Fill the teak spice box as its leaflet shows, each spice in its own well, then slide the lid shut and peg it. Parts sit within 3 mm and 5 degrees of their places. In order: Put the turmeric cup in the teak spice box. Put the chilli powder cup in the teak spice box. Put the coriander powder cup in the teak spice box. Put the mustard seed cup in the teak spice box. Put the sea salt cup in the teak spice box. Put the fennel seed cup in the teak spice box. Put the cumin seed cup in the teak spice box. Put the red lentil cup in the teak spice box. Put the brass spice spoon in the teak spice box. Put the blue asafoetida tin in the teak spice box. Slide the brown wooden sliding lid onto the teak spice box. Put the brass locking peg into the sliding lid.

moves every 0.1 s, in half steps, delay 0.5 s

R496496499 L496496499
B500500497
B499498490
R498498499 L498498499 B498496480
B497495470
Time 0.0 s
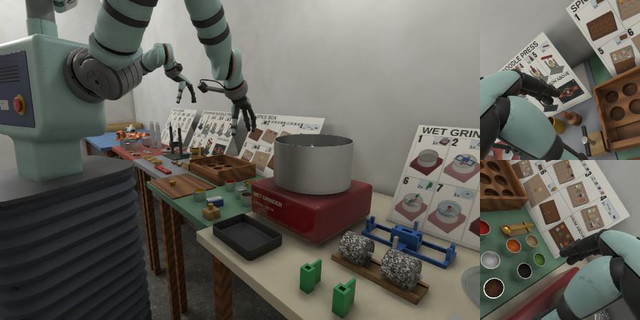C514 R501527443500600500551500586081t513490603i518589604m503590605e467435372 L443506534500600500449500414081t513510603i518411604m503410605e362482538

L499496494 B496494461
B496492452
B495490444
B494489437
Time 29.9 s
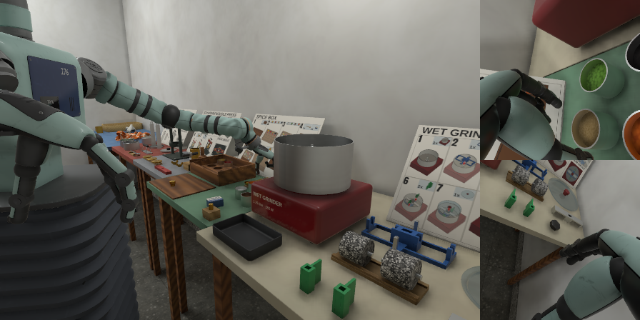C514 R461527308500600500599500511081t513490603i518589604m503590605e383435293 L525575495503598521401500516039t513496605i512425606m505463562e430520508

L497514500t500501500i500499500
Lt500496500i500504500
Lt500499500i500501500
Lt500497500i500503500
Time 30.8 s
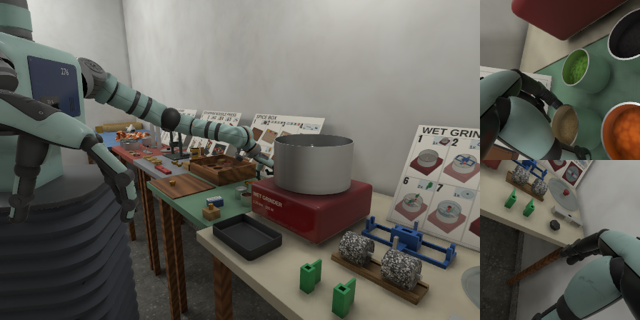C514 R461527308500600500599500511081t513490603i518589604m503590605e383435293 L525583495503598521401500516033t513492605i512429606m505463562e431523505

Lt501480496i502520496m500500497
Lt501480496
L497492500t501479495i502522495m500500497
L497472500
L497448500i503521495m500500497
L497424500
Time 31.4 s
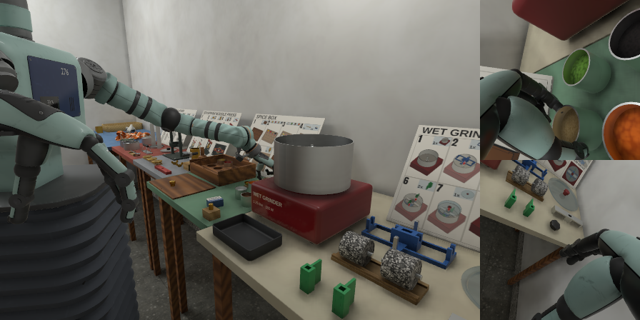C514 R461527308500600500599500511081t513490603i518589604m503590605e383435293 L525583495503598521401500516025t513487604i513435605m505463561e431523505

L494412508
L480424530499502502500m500500498
L463450554499506502500
L450474575499510502500
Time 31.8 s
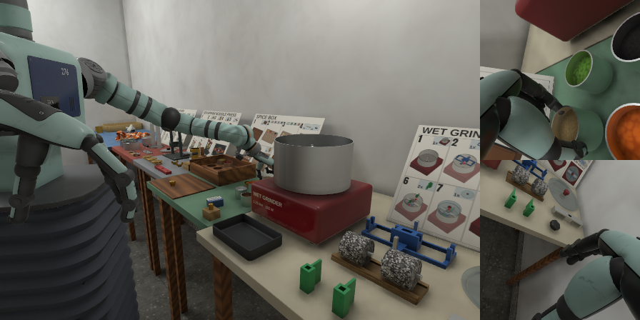C514 R461527308500600500599500511081t513490603i518589604m503590605e383435293 L525579495503598521401500516024t513486604i512436605m505463558e430521507

L442490589500510500500t502480496m500500498
L439496594500510500500
L437496593499512502500
L437498593499512502500t502481496i501520495m500499499
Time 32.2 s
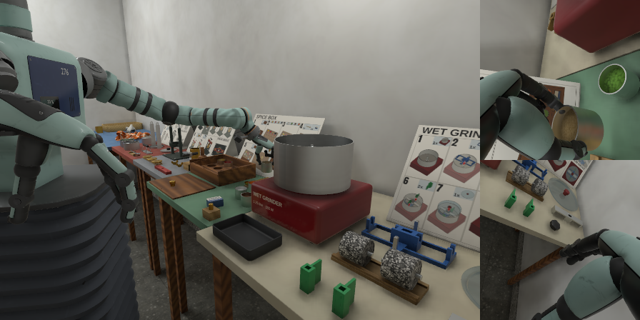C514 R461527308500600500599500511081t513490603i518589604m503590605e383435293 L524564498503598521401500516024t512486604i513436605m505463556e428516513

L440498592500510500500i501519495
L442498589500510500500t502482496i501518496
L445506581500510500500
L458526561500506500500
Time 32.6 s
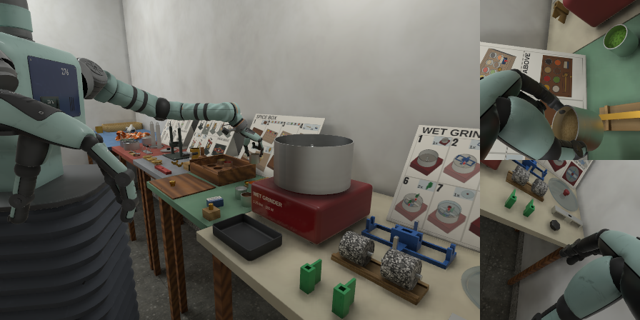C514 R461527308500600500599500511081t513490603i518589604m503590605e383435293 L512561516505598521403500524024t513486604i513436605m506463554e415513526

L473546540499504502500
L487550518
L495542504
L498522499
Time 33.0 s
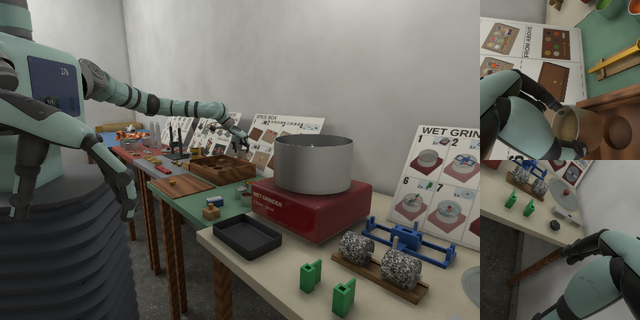C514 R461527308500600500599500511081t513490603i518589604m503590605e383435293 L499561536507598520405500532024t513486604i512436605m505462553e402509534

hold
hold
Lt500482496
hold
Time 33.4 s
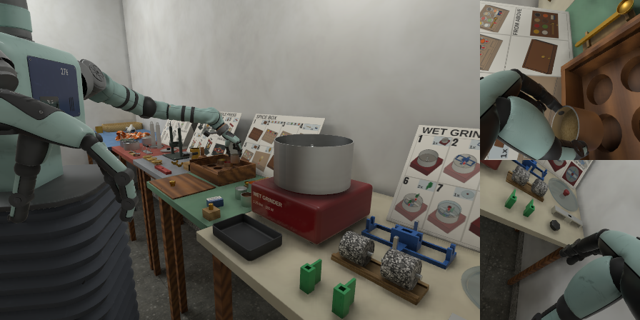C514 R461526308500600500599500511081t513490603i518589604m503590605e383435293 L492570546507598519407500536025t513486604i512436605m505462553e398512534

hold
hold
L500496497
hold
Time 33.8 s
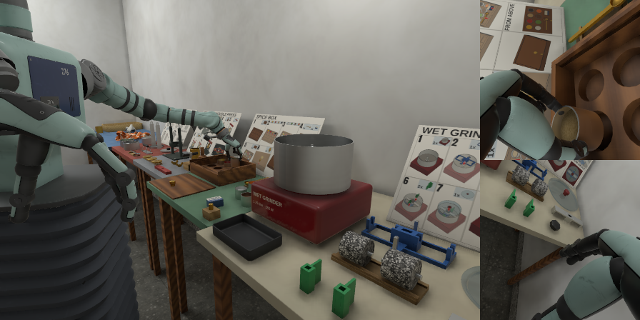C514 R461526308500600500599500511081t513490603i518589604m503590605e383435293 L492573546507598519407500536025t513486604i512436605m505462553e399514533

hold
hold
L497504498
L497514498
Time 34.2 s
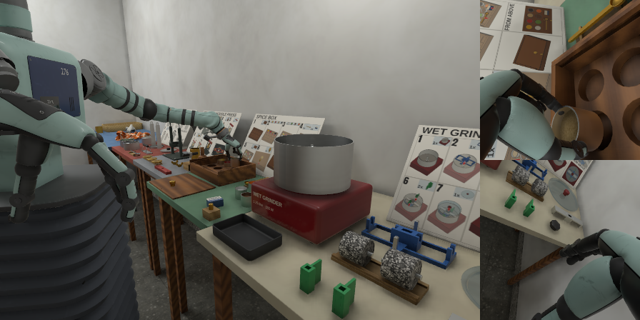C514 R461527308500600500599500511081t513490603i518589604m503590605e383435293 L492573546507598519407500536025t513486604i512436605m505462553e399514533

L498518499
L498516499
L498518499
L498518499
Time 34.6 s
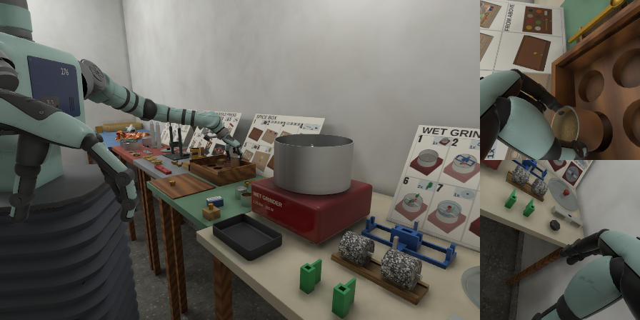C514 R461526308500600500599500511081t513490603i518589604m503590605e383435293 L492574545507598519407500536025t513486604i512436605m505462553e399515533

L497510500
Lt499481496i503518496
hold
hold
